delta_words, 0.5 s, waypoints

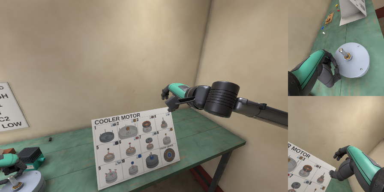R 101 187 393, -16 82 56, -21 -58 79, 43, tips 15 18 124, 24 75 125, 6 75 125, -10 40 66, -21 39 59. L -537 479 263, -3 99 -10, -58 -10 -81, 0, tips 18 -34 107, 20 -55 108, 6 -44 65, -10 -42 57, -22 -42 52. Base. Camera 1366, 0 37 93, 100 -1 0

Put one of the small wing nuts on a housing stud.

R down 1 away 1 open 1t500500500i500500500m500500500r500500499l500500500 L left 1 up 1 near 2 tipaway 0 close 1t501497499i500501499m500500500r500500500l501501501 B501500500
